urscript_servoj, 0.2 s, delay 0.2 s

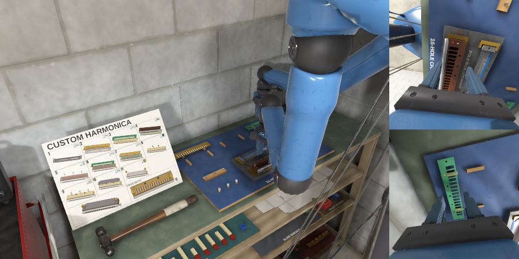R joints -1 36 54 0 -90 -89, 640 -205 61, 0 0 -100, -100 1 0, 46. L joints -33 -1 110 0 -109 -58, 369 29 76, 0 0 -100, 100 0 0, 58. Torso joints 780. Base. Camera -287 726 757, 74 -43 -51, -53 -85 -5
servoj([-0.0189, 0.6256, 0.9433, 0.0036, -1.5676, -1.5456]) # right
rq_move(131) # right
servoj([-0.5699, -0.0162, 1.9173, 0.0012, -1.8991, -1.0036]) # left
rq_move(98) # left
set_torso([0.780])
set_base([0.000, 0.000, 0.0000])

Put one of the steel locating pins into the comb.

servoj([-0.3263, 0.0070, 1.9002, -0.0049, -1.9089, -1.2494]) # left
rq_move(142) # left
set_base([0.000, 0.000, -0.0001])
